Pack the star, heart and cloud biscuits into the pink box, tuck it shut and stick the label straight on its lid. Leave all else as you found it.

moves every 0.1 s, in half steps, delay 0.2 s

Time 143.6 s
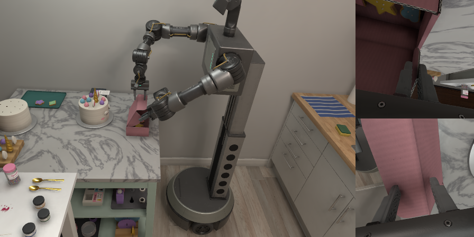C536 R461736616501600501400501492050e475639668 L464753586422563496504499400025e500688525

L511504499
L531508499498500499500
L541510494
L532508485
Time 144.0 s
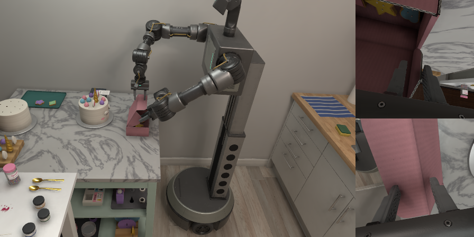C536 R461736616501600500400501492050e475639668 L467754586423563496504499400026e502691524

L518500471502500497500
L509494456505502487500
L497482439510504475500
L480468426517506462500e507456391
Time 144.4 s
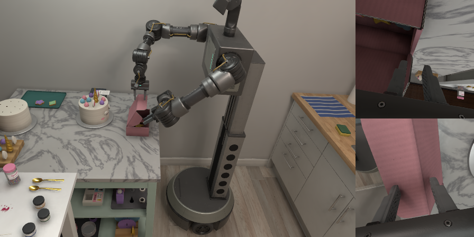C536 R461736616500600500400500492050e475639668 L472755580425566497504500400026e506694517

R506504499499500504500 L457456425520508455500e494426391
R514512501498500509500 L431454439523508452500
R523520503497500510500 L412468467523508452523
R526522503497500510500 L397490493520508458500
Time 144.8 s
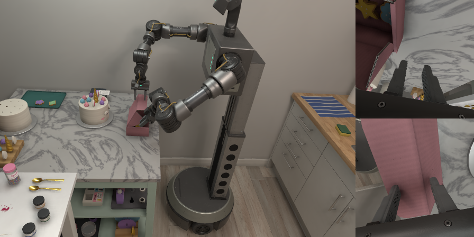C536 R462737616498600500400498492050e475640669 L464747566448585510501512401026e505681496

R526524503499500512500 L393510520518506464524
R525526504499500512500 L399524545513506470500
R523528503499500512500 L422532571509504479539
R525532504499500512500 L452538597506502489500
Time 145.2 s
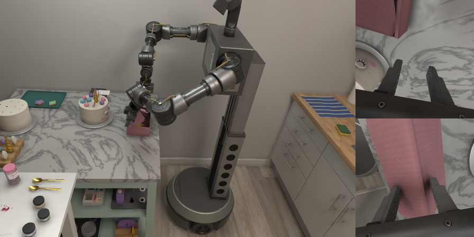C536 R466740617489599499401489493051e476643671 L442748568473593523501524403050e497673504

R525534504500498510500 L476542611502500497526
R523528503499498512500e502516491 L488544615
R517520501500500510500e501512493 L493538603
L494530582
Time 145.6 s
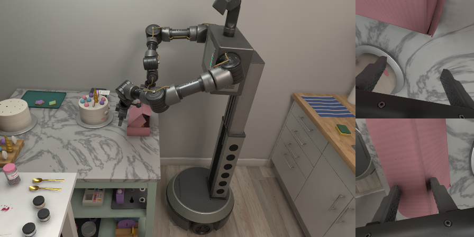C536 R471746617481598498402481492051e476647670 L435756589478594526502527404090e492675528

R502504501500500500500 L496520550
L498510522
hold
R498502499 L502500501
